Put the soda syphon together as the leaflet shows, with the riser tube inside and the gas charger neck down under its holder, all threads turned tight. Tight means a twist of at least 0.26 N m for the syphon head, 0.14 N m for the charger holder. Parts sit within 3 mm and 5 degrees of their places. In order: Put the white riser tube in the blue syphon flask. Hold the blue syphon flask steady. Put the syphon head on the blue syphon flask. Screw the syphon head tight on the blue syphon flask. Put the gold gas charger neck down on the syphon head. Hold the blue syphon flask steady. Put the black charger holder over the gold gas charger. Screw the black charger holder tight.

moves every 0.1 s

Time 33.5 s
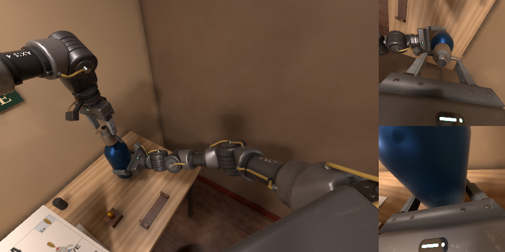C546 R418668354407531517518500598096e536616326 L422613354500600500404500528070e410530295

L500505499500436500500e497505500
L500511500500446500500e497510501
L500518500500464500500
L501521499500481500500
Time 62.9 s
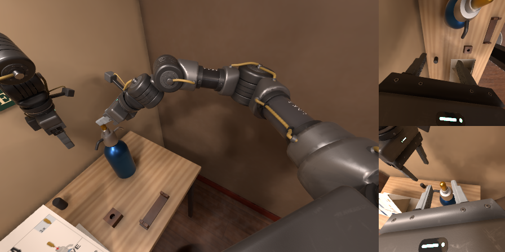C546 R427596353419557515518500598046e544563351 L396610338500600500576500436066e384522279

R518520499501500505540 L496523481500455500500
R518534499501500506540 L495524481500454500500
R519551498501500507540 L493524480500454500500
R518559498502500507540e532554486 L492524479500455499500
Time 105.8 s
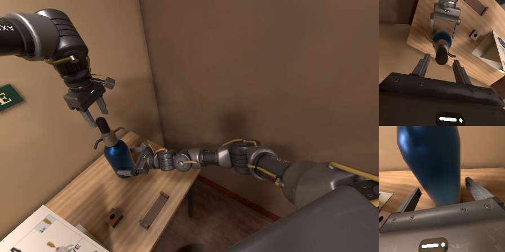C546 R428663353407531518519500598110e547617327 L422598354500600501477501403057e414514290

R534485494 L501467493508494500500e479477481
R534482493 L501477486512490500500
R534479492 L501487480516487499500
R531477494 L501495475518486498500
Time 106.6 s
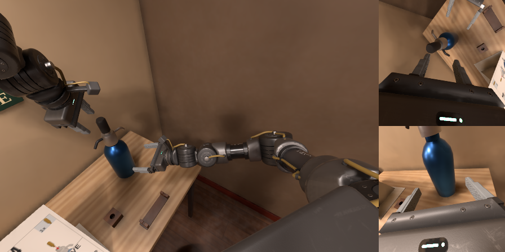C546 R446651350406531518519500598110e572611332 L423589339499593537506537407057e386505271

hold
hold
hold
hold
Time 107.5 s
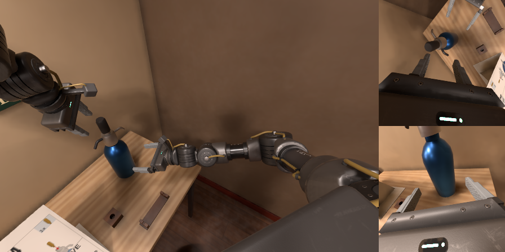C546 R446651349406531517518500598110e572611332 L422590338499593538508537408057e384505268

hold
hold
hold
hold
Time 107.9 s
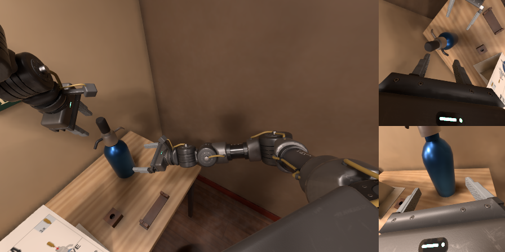C546 R446651349406531517518500598110e572611332 L422590338499593538508537408057e384505268

hold
hold
hold
hold
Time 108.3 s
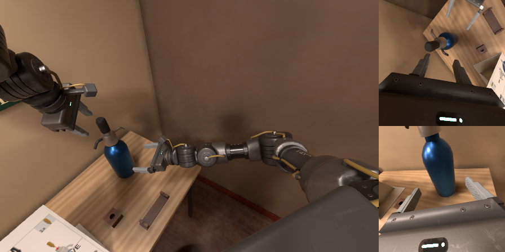C546 R446651349406531517518500598110e572611332 L422590338499593538508537408057e384505268

done
